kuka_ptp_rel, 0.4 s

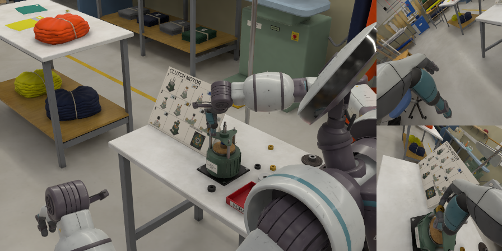R joints 104 52 -88 92 46 -79 85, 841 -362 938, -1 -1 -100, 78 -62 0, 8, tips 25 37 133, 27 75 135, 9 55 79. L joints 40 39 11 120 41 -99 11, 635 436 1001, 0 0 -100, -100 0 0, 119, tips 21 13 152, 30 -130 154, 6 -130 154. Torso joints 469. Base. Camera -319 856 1924, 63 -60 -49, -69 -73 0

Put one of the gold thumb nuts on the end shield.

R: PTP_REL {A1 -0.23, A2 0.01, A3 -0.01, A4 -0.01, A5 -0.17, A6 0.15, A7 0.12}
R: GRIP(0.0)
